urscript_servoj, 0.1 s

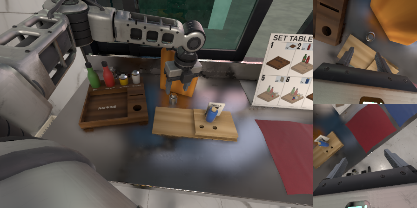R joints 131 72 -112 139 -92 82 -114, 365 -247 255, 43 0 -90, 0 -100 0, 110. L joints 95 38 -102 93 86 -85 105, 493 193 122, 8 13 -99, 76 -65 -3, 63. Torso joints 470. Base. Head 32 47. Camera 107 43 473, 58 37 -73, 54 -84 0
servoj([2.2951, 1.2553, -1.9461, 2.4231, -1.6008, 1.4355, -1.9906]) # right
rq_move(0) # right
servoj([1.6587, 0.6561, -1.7736, 1.6297, 1.4924, -1.4835, 1.8353]) # left
rq_move(109) # left
set_torso([0.470])
set_base([0.000, 0.000, 0.0000])
set_head([0.5649, 0.8202])

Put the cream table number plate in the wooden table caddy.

servoj([1.6301, 0.5127, -1.7405, 1.5368, 1.5006, -1.4773, 1.7477]) # left
rq_move(100) # left
set_base([0.000, 0.000, 0.0002])
set_head([0.5621, 0.8185])
